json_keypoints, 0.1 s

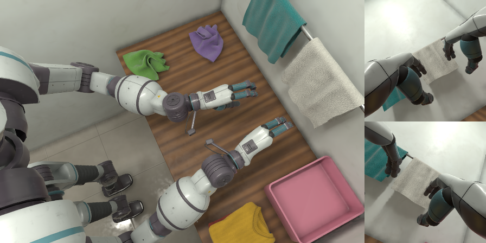R 748 -157 291, 85 7 -52, 52 3 86, 70, tips 21 13 154, 30 103 155, 6 103 155. L 715 -6 286, 86 -17 -49, -48 10 -87, 70, tips 21 -13 153, 30 -103 154, 6 -104 155. Base. Camera 346 -262 1148, 14 30 -94, 90 -43 0
{"right": {"points": [645.3, -165.6, 352.9, 724.5, -158.5, 252.4, 770.9, -155.6, 329.3], "thumb": [21.0, 12.8, 153.5], "index": [29.8, 103.0, 154.5], "middle": [5.7, 102.9, 154.6]}, "left": {"points": [612.4, 14.7, 344.2, 693.6, -1.7, 246.5, 736.5, -10.9, 324.9], "thumb": [21.0, -13.2, 153.3], "index": [29.7, -103.3, 154.5], "middle": [5.5, -103.5, 154.8]}, "base": [0.0, 0.0, 0.000]}

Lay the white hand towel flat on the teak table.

{"right": {"points": [647.6, -171.0, 342.5, 740.7, -162.5, 254.8, 775.2, -159.8, 337.9], "thumb": [21.1, 12.6, 153.5], "index": [29.8, 103.2, 154.5], "middle": [5.8, 103.0, 154.7]}, "left": {"points": [622.7, 15.0, 336.0, 716.9, -3.2, 251.0, 748.5, -9.8, 335.1], "thumb": [21.1, -13.0, 153.2], "index": [29.7, -103.4, 154.5], "middle": [5.6, -103.7, 154.8]}}
